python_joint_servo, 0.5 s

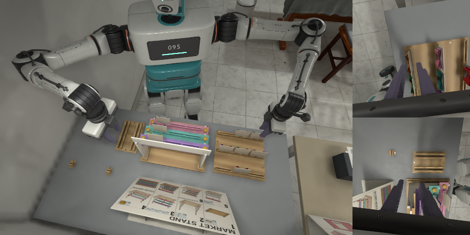R joints 110 57 -93 108 105 -100 -13, 420 -270 1071, -1 -1 -100, -90 43 0, 40. L joints 110 70 -122 105 94 -76 -75, 423 388 914, 0 0 -100, 96 -30 0, 28. Torso joints 389. Base. Camera 723 -49 1730, -47 4 -88, 12 99 -2
right.servo_j([1.922, 0.991, -1.628, 1.887, 1.830, -1.744, -0.219])
right.gripper.move(0.040)
left.servo_j([1.926, 1.229, -2.132, 1.833, 1.632, -1.324, -1.309])
left.gripper.move(0.028)
torso.move(0.389)
base.move(0.000, 0.000, 0.000)

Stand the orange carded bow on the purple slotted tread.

left.servo_j([1.857, 1.215, -2.145, 1.822, 1.594, -1.250, -1.298])
